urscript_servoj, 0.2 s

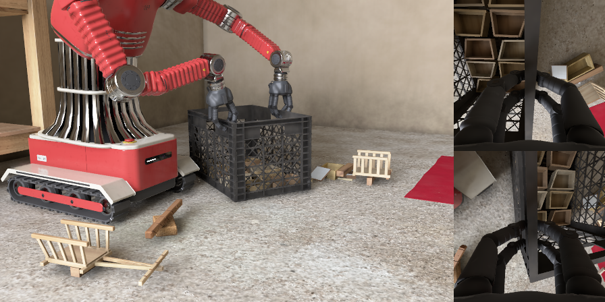R joints 54 -6 -66 91 23 -86 15, 422 204 274, 2 34 -94, 57 77 29, 7, tips 19 -10 146, 18 13 146, -18 11 146, -18 -12 146. L joints 62 79 -61 93 -103 58 68, 492 543 273, 0 -1 -100, 59 80 -1, 0, tips 19 7 144, 18 -2 144, -18 -5 143, -18 5 144. Torso joints 6. Camera 1240 -1190 511, -49 85 -20, 86 50 -1
servoj([0.9503, -0.1087, -1.1533, 1.5948, 0.3947, -1.4969, 0.2649]) # right
rq_move(241) # right
set_thumb([0.019, -0.010, 0.146]) # right
set_index([0.018, 0.013, 0.146]) # right
set_middle([-0.018, 0.011, 0.146]) # right
set_ring([-0.018, -0.012, 0.146]) # right
servoj([1.0739, 1.3816, -1.0625, 1.6233, -1.7929, 1.0139, 1.1865]) # left
rq_move(255) # left
set_thumb([0.019, 0.007, 0.144]) # left
set_index([0.018, -0.002, 0.144]) # left
set_middle([-0.018, -0.005, 0.143]) # left
set_ring([-0.018, 0.005, 0.144]) # left
set_torso([0.006])

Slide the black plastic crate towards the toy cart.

servoj([0.9048, -0.0681, -1.1384, 1.6724, 0.3398, -1.5070, 0.3501]) # right
rq_move(255) # right
set_thumb([0.019, 0.017, 0.130]) # right
set_index([0.018, -0.026, 0.121]) # right
set_middle([-0.018, -0.026, 0.121]) # right
set_ring([-0.018, 0.025, 0.122]) # right
servoj([1.1801, 1.3053, -1.1075, 1.6078, -1.8360, 1.0867, 1.1483]) # left
set_thumb([0.019, -0.014, 0.131]) # left
set_index([0.018, 0.029, 0.121]) # left
set_middle([-0.018, 0.027, 0.121]) # left
set_ring([-0.018, -0.029, 0.120]) # left
